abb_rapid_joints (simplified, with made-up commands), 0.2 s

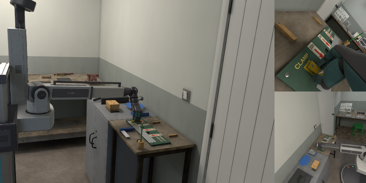R joints -10 85 248 -38 -94 95, 773 16 30, -7 -3 -100, 7 -100 2, 19, tips 15 30 122, 21 64 123, 4 64 123, -12 61 119, -28 59 108. Torso joints 688. Base. Camera -11 -1730 739, 39 89 -24, 92 -38 7
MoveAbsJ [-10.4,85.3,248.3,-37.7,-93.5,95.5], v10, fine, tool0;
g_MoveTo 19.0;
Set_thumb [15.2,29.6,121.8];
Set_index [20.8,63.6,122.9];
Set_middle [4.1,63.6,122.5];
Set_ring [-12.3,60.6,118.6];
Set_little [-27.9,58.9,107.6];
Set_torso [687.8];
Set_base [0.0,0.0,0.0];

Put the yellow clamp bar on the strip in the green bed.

g_MoveTo 12.3;
Set_thumb [15.2,32.6,121.8];
Set_index [21.7,68.6,123.9];
Set_middle [4.1,67.6,123.5];
Set_ring [-12.3,57.6,117.6];
Set_little [-26.9,58.9,107.6];
